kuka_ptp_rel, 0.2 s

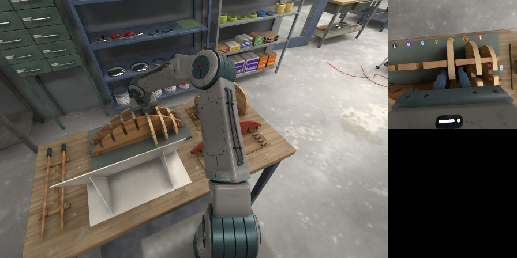R joints 23 52 47 89 -59 43 45, 707 65 997, 35 1 -94, 1 -100 0, 28. Torso joints 600. Base. Camera -4 118 1610, 62 -28 -74, -41 -91 0

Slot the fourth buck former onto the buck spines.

PTP_REL {A1 0.52, A2 -1.03, A3 0.80, A4 0.24, A5 0.22, A6 0.58, A7 -0.12}
